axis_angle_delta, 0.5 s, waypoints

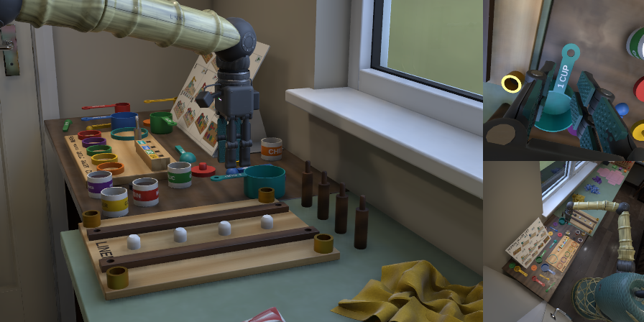R 732 -579 91, -1 0 -100, 15 99 0, 32. Base. Camera 89 -1734 497, 47 83 -30, 87 -50 0

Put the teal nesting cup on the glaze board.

position: -0.1 0.0 -2.7; rotation: 0.13 0.05 0.99 0.4
base: 0.0 0.0 0.0
